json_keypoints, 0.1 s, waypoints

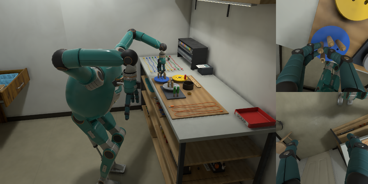R 367 -485 296, 0 0 -100, 0 100 0, 126, tips 0 -75 146, 12 74 147, -12 74 147. L 381 520 85, -3 2 -100, 63 -78 -4, 5, tips 0 11 145, 12 -10 146, -12 -12 147. Base. Camera 592 -1274 785, -21 87 -45, 97 22 -2
{"right": {"points": [367.2, -485.0, 416.0, 367.2, -558.1, 296.0, 367.1, -412.0, 295.9], "thumb": [0.0, -74.9, 145.6], "index": [11.5, 73.6, 146.7], "middle": [-11.5, 73.6, 146.7]}, "left": {"points": [385.2, 517.1, 205.3, 389.0, 510.6, 84.9, 373.5, 529.7, 85.9], "thumb": [0.0, 10.9, 144.8], "index": [11.5, -10.1, 146.0], "middle": [-11.5, -11.6, 146.7]}, "base": [0.0, 0.0, 0.000]}

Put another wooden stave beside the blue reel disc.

{"right": {"points": [367.2, -485.0, 415.9, 367.3, -558.1, 295.9, 367.2, -412.0, 295.9]}, "left": {"points": [385.1, 517.3, 205.6, 387.5, 512.5, 85.3, 374.9, 528.0, 86.1], "thumb": [0.0, 4.5, 141.8], "index": [11.5, -5.7, 144.4], "middle": [-11.5, -4.1, 143.7]}, "base": [0.1, -0.6, -0.001]}
